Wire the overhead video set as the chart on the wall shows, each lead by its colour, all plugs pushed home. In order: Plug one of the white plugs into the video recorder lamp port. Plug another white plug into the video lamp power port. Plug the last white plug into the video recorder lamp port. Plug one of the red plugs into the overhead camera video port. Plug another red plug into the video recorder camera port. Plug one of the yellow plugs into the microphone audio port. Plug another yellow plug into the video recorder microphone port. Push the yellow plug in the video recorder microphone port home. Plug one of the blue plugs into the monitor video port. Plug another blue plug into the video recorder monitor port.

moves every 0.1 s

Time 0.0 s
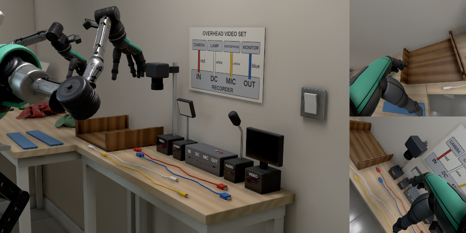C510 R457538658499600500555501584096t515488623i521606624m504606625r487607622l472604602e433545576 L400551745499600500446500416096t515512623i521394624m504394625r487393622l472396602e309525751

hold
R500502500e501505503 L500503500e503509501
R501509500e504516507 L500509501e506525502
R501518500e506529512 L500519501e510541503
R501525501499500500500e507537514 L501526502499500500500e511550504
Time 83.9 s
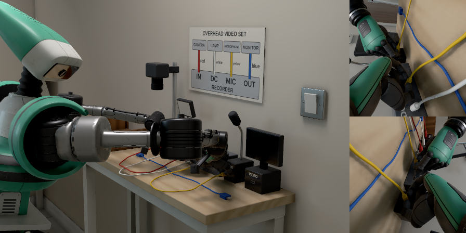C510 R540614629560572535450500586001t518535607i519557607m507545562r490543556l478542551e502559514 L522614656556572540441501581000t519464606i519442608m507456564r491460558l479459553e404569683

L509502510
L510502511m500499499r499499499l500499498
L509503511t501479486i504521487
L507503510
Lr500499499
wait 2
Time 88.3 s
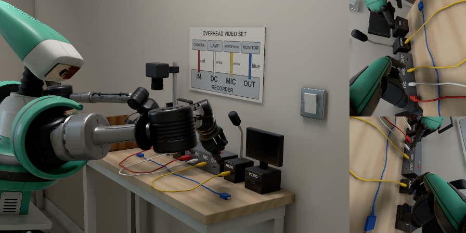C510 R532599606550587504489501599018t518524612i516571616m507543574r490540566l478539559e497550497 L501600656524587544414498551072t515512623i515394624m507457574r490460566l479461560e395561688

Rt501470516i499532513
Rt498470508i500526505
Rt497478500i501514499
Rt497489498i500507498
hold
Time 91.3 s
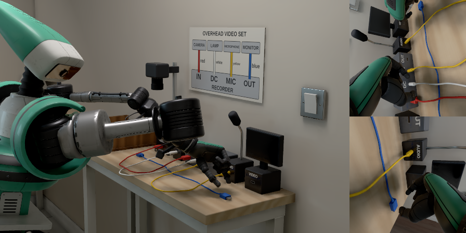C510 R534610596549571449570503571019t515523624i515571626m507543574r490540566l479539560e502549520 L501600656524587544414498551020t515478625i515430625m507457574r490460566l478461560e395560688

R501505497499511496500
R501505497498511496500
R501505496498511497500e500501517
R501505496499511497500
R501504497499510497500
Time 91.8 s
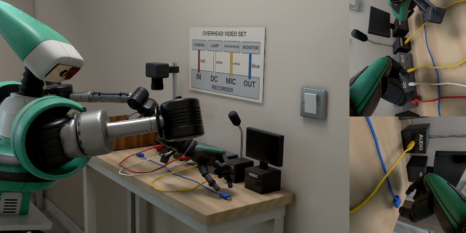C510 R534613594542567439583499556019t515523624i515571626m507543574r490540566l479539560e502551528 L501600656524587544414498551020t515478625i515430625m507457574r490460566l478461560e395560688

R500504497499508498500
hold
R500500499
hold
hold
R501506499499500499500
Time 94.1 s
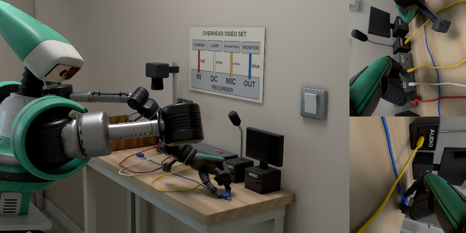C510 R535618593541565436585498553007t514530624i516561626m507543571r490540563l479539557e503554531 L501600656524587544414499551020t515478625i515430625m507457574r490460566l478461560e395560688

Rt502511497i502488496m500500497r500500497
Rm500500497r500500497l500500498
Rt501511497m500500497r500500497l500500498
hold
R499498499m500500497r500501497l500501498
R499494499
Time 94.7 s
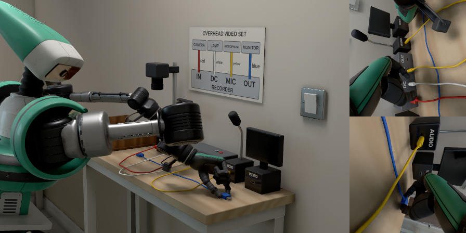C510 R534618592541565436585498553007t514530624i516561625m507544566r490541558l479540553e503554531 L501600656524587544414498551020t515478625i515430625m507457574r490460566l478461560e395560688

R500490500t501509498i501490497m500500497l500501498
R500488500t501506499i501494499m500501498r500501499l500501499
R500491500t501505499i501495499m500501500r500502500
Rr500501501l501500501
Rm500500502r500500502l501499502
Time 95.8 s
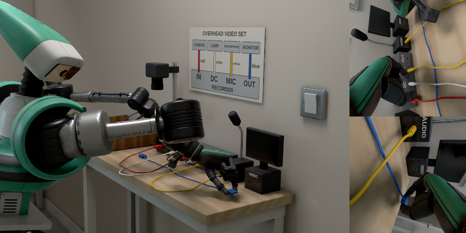C510 R540614587541565436585499553009t515529624i516562625m506544567r490542560l479541554e502552526 L501600656523586545413498549020t515478625i515430625m507457574r490460566l478461560e396560687

R523499476t500510497i501490497m500500498r499501498l500501499 L503502493503490500500
R523498475t501511497i502489497m500500497l500501498 L504502491504487499500
R523500473r500501497 L505504490505484500500
R523499471m500501498l500500498 L506503490505483500500
R523499468 L506503490505483500500
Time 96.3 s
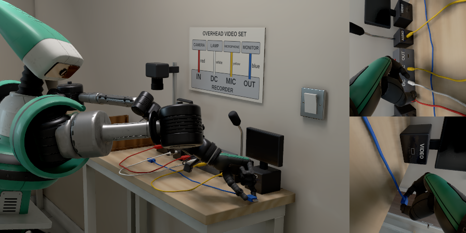C510 R552613574541565436585499553008t514530624i516561625m506545564r490543557l478541551e501552513 L503602652511583555403495525020t515478625i515430625m507457574r490460566l478461560e405559683

R522499467e494499471 L506504490506483499500
R522499466500500499500e493499472 L506503490506483499500
R522499466t501509498i501490497m500500499e492501473 L506504491506483500500e529497479
R522499466e491502473 L506502491506483500500e528495477
R522499465e491503475 L505504490506483500500e527498475
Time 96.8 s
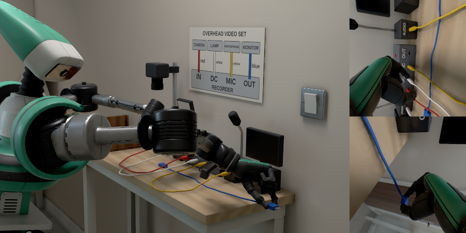C510 R563613557541565436585498553008t514530624i516561625m506545563r490543556l478541551e498552499 L506603648493577564400495495020t515478625i515430625m507457574r490460566l478461560e419558673

R522500465e490504476 L505504490505483500500e526501474
R522499465i500492498 L506504491505483500500
R522500465t501509498 L506504491505483500500
R522499465i501492498 L506504491506483500500
R522499466t501507498 L506504491506483500500
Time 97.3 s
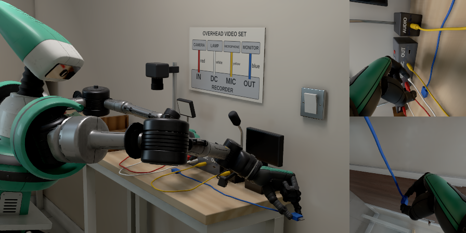C510 R575613540541565436585499553008t514530624i515562626m506545563r490543556l478541551e493555488 L508605644473571566406497465020t515478625i515430625m507457574r490460566l478461560e432560659

R522499466t501506499i501493498m500499501 L506505491506484500500
R521499466t501505499m500499502r499500501l501500501 L508507486505486500500
R520499467i501494498 L510510482503490500500
R516499474t501507498i501494498m500500502r500499502l501500502 L511510480502495500500
R511500482t501506498m500500502 L509509484e507513478
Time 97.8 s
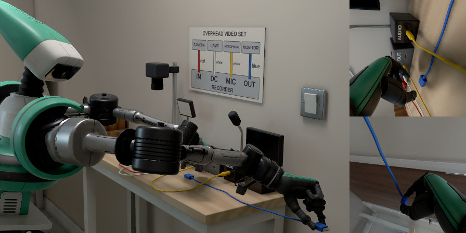C510 R584613525541565436585499553008t515530624i516561625m506544565r490542558l479541553e489557482 L512609636461566564414499449020t515478625i515430625m507457574r490460566l478461560e440564642

R506499491 L505505491
Rt500508498i501491498 L501502498500500499500
R500499500t501511497i502489496m500500499r500501499l500500499
Rt501512497i502488496m500501498r500501498
Rl500500498
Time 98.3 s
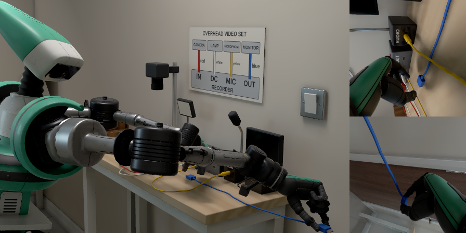C510 R586613523541565436585499553008t515530624i516560625m506545564r490543557l478541552e489558481 L513610635462567564414500449020t515478625i515430625m507457574r490460566l478461560e441566639

Rt501513497m500501498
Ri501488496r499500499 L500500500
L501506500500499500500
Rl500501500 L502513501501498499500
L502517501501498499500
Rt501512497i502490497 L501516500
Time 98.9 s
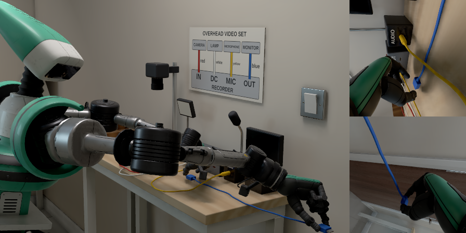C510 R586613523541565436585499553008t514530624i516560625m506545563r489543556l478542551e489558481 L514614635461566564415501447020t515478625i515430625m507457574r490460566l478461560e442569637

Rt501511497 L500512500500499500500e499513497
L499508500e499512498
Rt501510497i501490497 L499504500
L500502501
Ri501491497 Lt502500500
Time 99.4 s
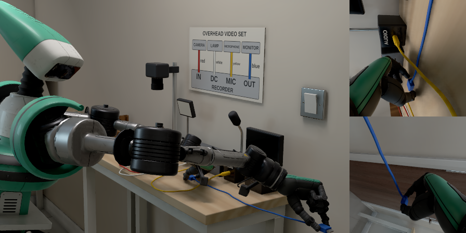C510 R585613523541565436585499553008t514530624i516561625m506545563r489543556l478542551e489558481 L514618635460566564416501446020t513477624i515430625m507457574r490460566l478461560e441573636

Ri501490497
Rt501511497 Lt503499500i501499500
Ri502489497 Lt502494500i500505500
L499500500
hold
L500500500t502495500i501506500
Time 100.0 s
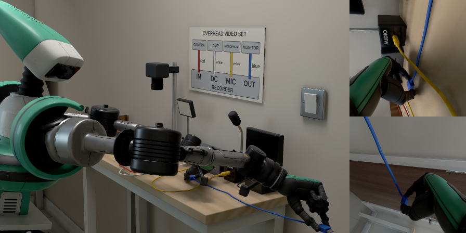C510 R585613523541565436585499553008t514530624i516561626m506545563r489543556l478542551e489558481 L514618635460566564416501446014t513473624i515433626m507457574r490460566l478461560e441573636

Lt502495500i501506500
Rt501510498i501490497
Rt501509498 Li501505499l501500499
Ri501491497 Lt502492498i502509497m500500499r500500498l501500498
Rt501509498 L499498500t502488497i502513496m500500497r500500497l501500497
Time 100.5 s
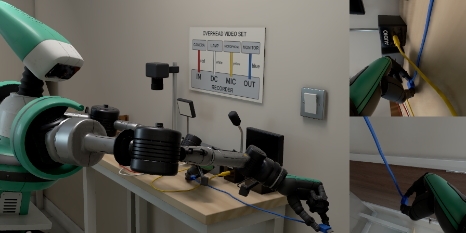C510 R585613523541565436585499553009t514530624i515561625m506545563r489543556l478542551e489558481 L514617635460566564416501446009t514470625i515437626m507457573r490460565l479461559e441573636

Rt501508498i501492498 L499494500t502488496r500500497
L500490500t501490497i501509497m500500497r500500497l501500497
L500489500t501494499i501506499m500500497r500500497
Rm500499501 L500491500t501495499i501505499m500500497r500500497l500500498
Ri501493498l501499501 Lm500500497r500499498l500499498
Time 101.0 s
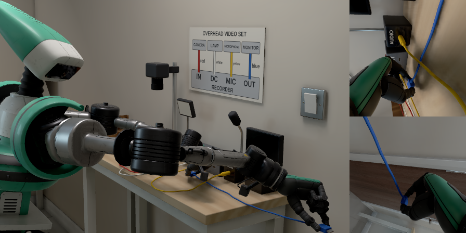C510 R586613523541565436585499553009t514530624i515561626m506545563r489543556l478542551e489558481 L514614635460566563416501446008t515470624i516438626m507456569r490460561l479461555e442571637

Rt500507499r500500501
Rt500506499m500500502 Lr500498499l500499499
Ri501494498r500500501l500500501
Rm500500502r500499501l500500501
R497494501t501505499i501495499m500500502r500499502l501499502 L499494498t501492498i501507498m500499499
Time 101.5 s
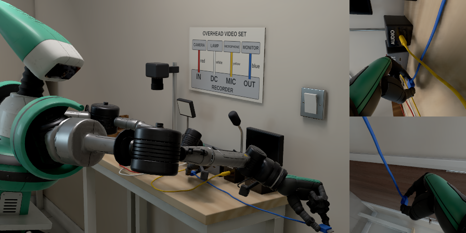C510 R586613523541565436585499553009t514529625i516561625m507544565r490542558l478541552e489558481 L514613635460566563416501446008t515470624i516438626m507456567r490458559l479460554e442571637

R493485501 L497486494i501508498m500499498r499499499l500499499
R487473501t501506498i501494498 L495474489t500491498i501509498r499499498
R481464499 L492465484m500500498l500499498
R472462495499500502500t500504499i500495499m500500501 L487464480499500502500e502473498
R464467487498500504500t501507498i501493498 L480470477497500504500t501492498i501508498r500500499e501460498
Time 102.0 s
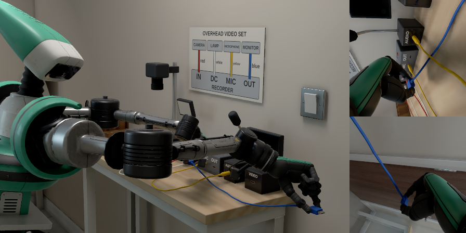C510 R578600523541565436585499553009t514529624i516561625m507544567r490542559l479540554e484558475 L511601629460567563416500446008t514469624i515438626m507455564r490457557l478458552e442564637

R458477479496500506500t501513497i502488496 L475480478497500506500t501493498i501507498e498457499
R455485474496501506500t502518495i503483494m500500498r500501499l500501499 L471488479496500507500t501494498m499500501r500500501l501501501e496461499
R453493471495501508500t502519494i503482493m500500497r500501498l500501498 L470496481495500508500e495471501
R453493471495500508500t502521493i503480492r500501497 L469498481494501508500i501506498e494475503
R454495478496497509500m500501498l500501498 L473499484494505507500t501490497i501509497e494485509
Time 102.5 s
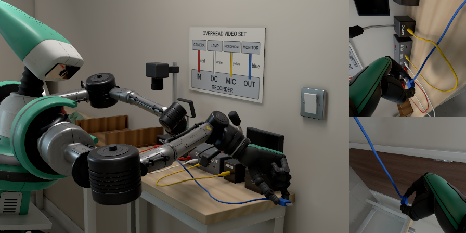C510 R556592510534565432584512553007t514530624i516560625m507544565r490542558l478541552e469565462 L497595618454566559416487448008t515470624i516438626m506455565r490458558l479459553e440546637

R456496490497492508500t503519494m500501498 L480499489493509505500t501485496i502514495r500500499e493490515
R467498507500487507500i503481493 L490499497494513502500t502480494i503519493m500500499l500499499
R482500523502484506500t503518494i503482493 L501500504495515500500t502477492i504522491m500500498
R494502533504483505500 L508501508495517498500t502484495i503516494r500499498l500499499e490501525
R499504537505482503500t502514496i502486495r500501499 L511502510495517497500t501491498i501510497e488503528
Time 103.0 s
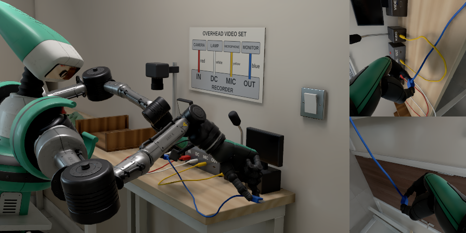C510 R542592515542569440569519570008t514530624i516560625m507545563r490543556l478542551e461570459 L493595617466570562407481470007t514468624i517438625m506455563r490457557l478458552e436543646

R500504538506482503500t502512497i501488496 L510501511495518496500i500509497l500500499
R500503538506482503500t502514496i501486495 L510501511496518496500t501491498
R501502537506482502500t502516495i502484494 L510501511496517496500i501509498
R501503537506482502500t502517495 L510501511496517496500t501491498e485510527
R501504537506482502500 L510501511495517496500t502489497i502510497e483511528
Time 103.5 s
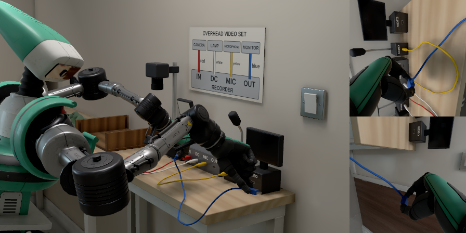C510 R543594535554575462543515589008t514530624i516560625m507545563r490543556l478542551e465567461 L500596623490576564401486501008t514469624i515438626m506456563r490457556l478458551e430545659

R502503537506481502500 L510501511495518496500t501493498i501508498e482508526
R502503537506481502500 L510501512496518496500r500500501l501500501e480505525
R502503537506482503500 L510501512496518496500t501492498m500500501e480506523
R502503537506482503500 L511501512495517496500i502509497
R502503537506482502500 L511502512495517496500t501490497i502510497m500499500
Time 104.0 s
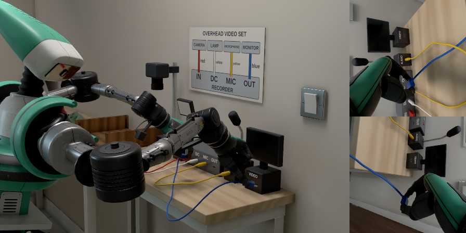C510 R544596555558581487512507599008t514530624i516560625m507545563r490543556l478542551e472562465 L506597628514581557405494532008t515469624i515438626m506456563r490457557l479458551e420549671

R502504536506482501500 L510502512497517496500r500500499
R502504536505482500500 L510502512498517495500t501486496i501513496
R502504535505482499500 L510502511499517495500t502484495i502516495l500500499
R502504534505483497500 L509504511501516495500t502483495i503517494
R502505531504484494500 L509504510503516494500i503517494
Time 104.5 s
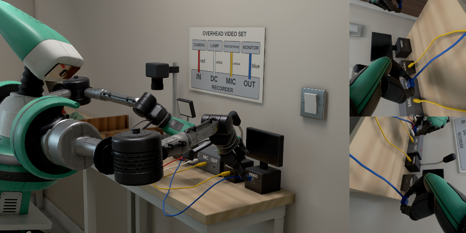C510 R545598574558581512481499598008t514530624i516560625m507545563r490543556l478542551e481558472 L512599633536580548419501558008t515469624i516438626m506455563r490457556l478458551e412554679

R501505530504485493500e514492513 L508504509505515494500t502484495
R501505529504485492500 L508504508506514494500t502485495i502516494
R501504528504486492500 L508504509506513494500i502515495
R501506527503487492500t502513496i502487495 L508504509505513494500t501488496i501512496
R501505526503487492500t502512497i502488496 L507504509505513494500t502485495i502514495
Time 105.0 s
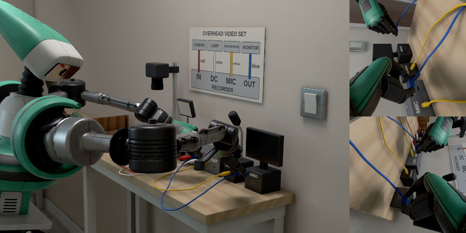C510 R545601589562572532457498590008t514530624i516560625m507545563r490543556l478542551e488555480 L517601638555571544436502577008t514469624i516438625m506455563r490457556l478458551e407556682

R501504522502489493500t501507498i501493498 L506504507505511495500t502485496
R500503516502491495500t501509498i501492498 L504503505504508496500t502489497i502510497
R500501510502494496500 L503501503502505497500t501490498
hold
hold
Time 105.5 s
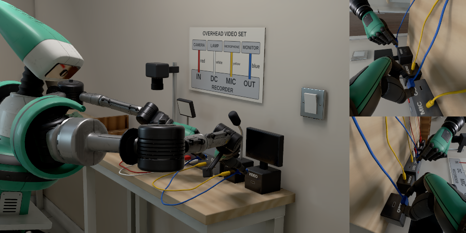C510 R546602597563565542445499583008t515530624i515561625m507545563r490543556l478542551e491557485 L520602640564565540446501584008t515469624i516438625m506455563r490457556l478458551e405557683

Li501509497
Rt500508498
R500502500t500507498i501492498m500500501r500499501 L500501500t501492498i500508498
R501508501499499502500l501499501 L502508500499500502500l500500501e504499498
R502515502i501493498 L504515501498500503500i501508498r500500501e506501497
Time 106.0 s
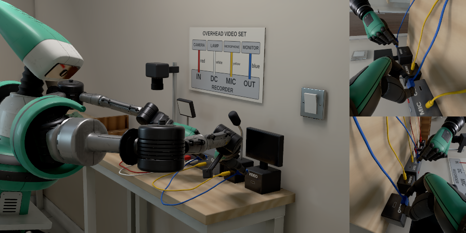C510 R546603597562566543444499583009t514529624i515561626m507545563r490543557l478542551e491557485 L520603640564566540446502584008t515469624i515438626m506455563r490457556l478458551e406557683

R504521503498498503500m500499501r500500501 L506520503497500503500m500501501e508504496
R505522504498498503500t501507499l500500501 L507521504496500503500t501493498i501507498
R506517505 L508517505t501494498m500501502r500500501l501501501
R506511505 L508510505i501506498r500501501
R504504503 L505503503i501507498
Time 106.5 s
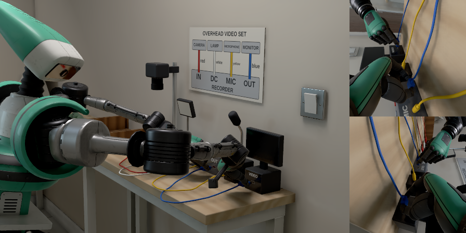C510 R548612600559569542443499582008t514529625i515561626m507544564r490543558l478541552e494560490 L524612642561570537446503584008t515469624i515438625m506456565r490458558l478459552e409559681

R501501501500500501500 Lt501491498i501509498
R500499500t501506498i501494498m500500501 Lt501488497i502512497m500499499r500499499
R500499500500500500500i501495499m500500502r500499501l501500501 Lt501487496i502513496l500499499
Rt501505499 Lt501489497i502511497r499499498
R501499500t501510498i501490497m500500502r500499502l501499502 L501500501500501501500t501483495i502517494r499500499
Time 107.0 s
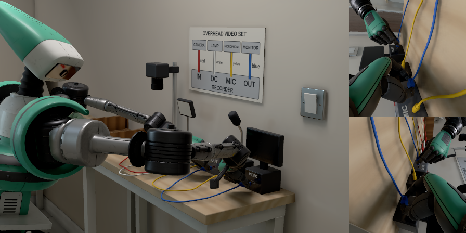C510 R548613600558569542442498582008t514529624i516562626m507544566r490542559l479541553e495560490 L524612642561570537446503584008t515469624i516438626m506455564r490457557l478458552e409559681

R504499502501501500500t502517495i503483493m500500501r500500501l500500501 L503500502500503501500t502481494i503520493m500500499
R506499503t502520493i503480492m500500499r500501499l500500499 L505499503t502480493
R506500503t502521493m500501498r500501497e503496506 L505500503499502500500
R505499503m500500497l500501498e503496506 L505500504
R506499503m500501498l500501498e503499506 L505500504
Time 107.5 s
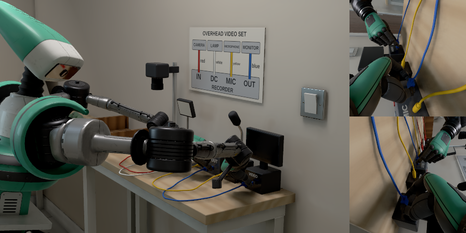C510 R551612601558569543443497582007t514530624i516560625m507545565r490542557l478541552e496559492 L526612644562571534449503586007t515468624i516438626m506455563r489457556l478458551e411557680

Rt503525491i504477490r500501499 L504500504t502478492i503523491
R505501501t503529489i505473488 Lt502474490i504527489
Rt503532486i504469484 Lt503470488i506530486
Rt504536484i501466481m500500499 Lt503467485i507534483r500499499
Rt505539481i505462478 Lt504463482i506537480
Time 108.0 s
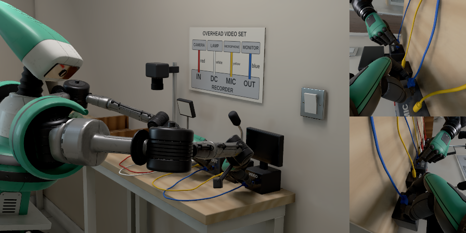C510 R551613601558569543443497582007t514531624i517560625m507545563r490543556l478542551e496560493 L526612644562571534449503586006t515468624i516439626m506455563r489457556l478458551e411557680

Rt506540479i507461476 Lt505460479i508540477
Rt506541479i507461477r499500499
R503500503500504499500 L503501503501499499500
R502500504501507498500 L504502504502498497500t504461479i508540476
R503500505501507498500 L505502505502498497500
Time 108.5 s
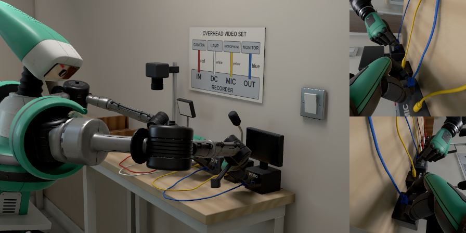C510 R551612602561568540447498584006t514532624i517560625m507545562r489543556l478542551e496559493 L527611644563569535448503586006t516467624i516438626m506455563r490457556l478458551e411558680

R506501505501505499500 L507502506
R508500505 L508501506
R510501505 L509501507
R512501506 L510501508
R514502506 L511502509
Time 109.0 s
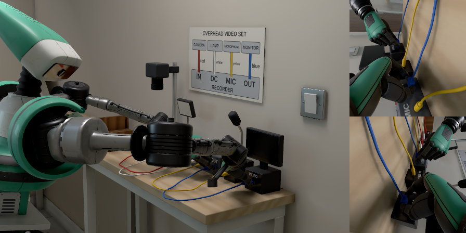C510 R552612603563568538450498587006t516532624i517560625m507545562r489543556l478542551e496558494 L527611644563568536448503585005t518466623i516437625m506455563r490457556l478458551e412558679

R512502506
hold
hold
R506501502t503535484i506465482 L505502504t502467485i506536482
R503500501t501516495i502484494 L502501501t500485495i502516495
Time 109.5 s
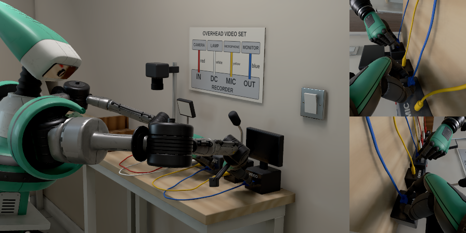C510 R552612603563568538450498586006t517531624i517560625m507545562r489543556l478542551e496558494 L528611645563568536448503585005t518466623i516437625m506455563r490457556l478458551e412558679

R502500501t500499500i501500500 L502501501t500501500i500499500e498498501
Rt500499500i500501500 Le500497500
Rt500499500i500502500 L502500502t500501500i500498500
R501499500t500499500i500502500 L500500500t500501500i500499500
R495494497t500496500i500504500m500500501r500500501 L494493496t500504500i500496500m500500501r500500501
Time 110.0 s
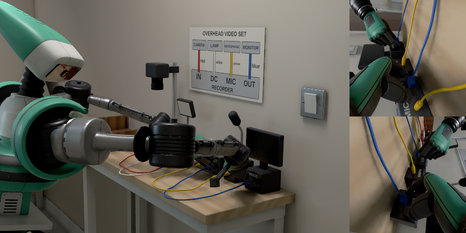C510 R553612603563568538450498587011t517528624i517563626m507545562r489543556l478542551e496558494 L529612645563568537447503585009t518469624i516434626m506455563r490457556l478458551e412558679

R488487493t499494500i499507500m500499505r500499502l500499501 L488486493t498508500i499495500m500501505r500500503l500500503
R482481489t499496500m500499506r500498506l501498505 L483480490501500499500i499496499m500500506r500502505l501502505
R479478485t499499500i499503500m499500506r500499504l500499504e488489480 L478478488t497504500i499499499m500500506r501504505l500501503
R476476480i499500500m499500506r501497504l500500504e483491473 L471476486500500500500i500501500m500501506r500502505l501502505
R473474475t499501500m500499505r501498504l501499504 L464475487r500501505
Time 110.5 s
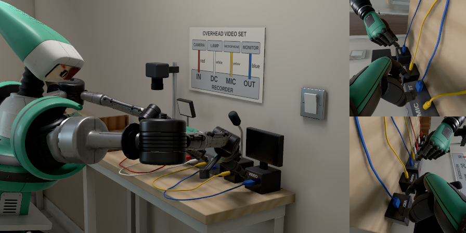C510 R545603597564567538450498587018t516524624i516570626m506544570r490541561l478540555e491554485 L519603640564568537447503585019t515476624i515430625m506456570r490460562l478460556e405555683

R471473470m500499504 L459475486m500501503
R470474468m500500502r500500502l501499503 L456476487m500500502
R472476469r500501501 L459477487l500500501e473489508
R476479472r499501501 L463481489m500499501e474489507
R482483479 L472485492
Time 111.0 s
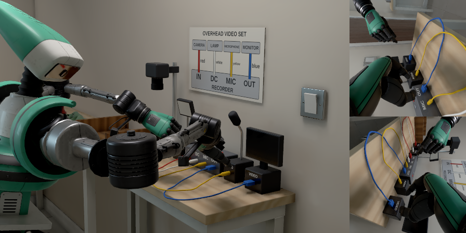C510 R531591582564567538451498587017t515524624i515569626m506543574r490540565l479539559e477560468 L499591633564567537448503585018t515476624i515431626m506457574r490460566l479461559e391550688

R488489485r500500501 L481490495
R494495492 L491495498
R498498497500500500500 L497499499
R500499500
hold
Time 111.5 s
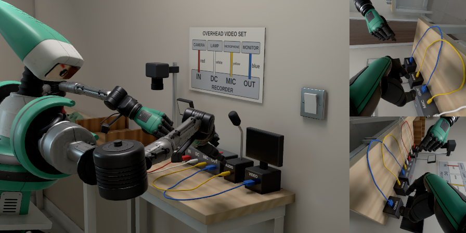C510 R528588578564567538450498587017t515524624i515569626m506544574r490540566l479539560e473562465 L494589632564568537448503585018t515476624i515431626m506456574r490460566l479461560e388549689

hold
hold
hold
hold
hold
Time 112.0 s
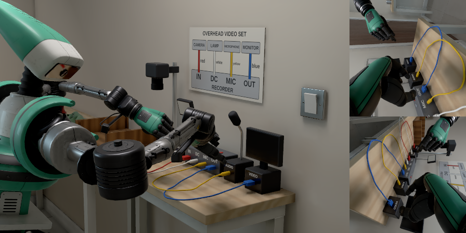C510 R528588578564567538450498587017t515524624i515569626m506544574r490540566l479539560e473562465 L494589632563568537447503585018t515476624i515431626m506456574r490460566l479461560e388549689

hold
hold
hold
hold
hold
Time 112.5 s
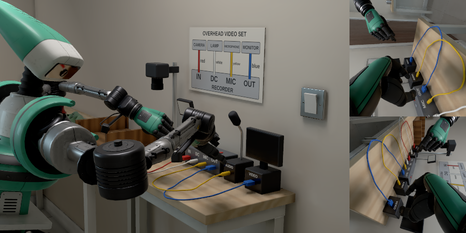C510 R528588578564567538450498587017t515524624i515569626m506544574r490540566l479539560e473562465 L494589632563568537447503585018t515476624i515431626m506456574r490460566l479461560e388549689

done
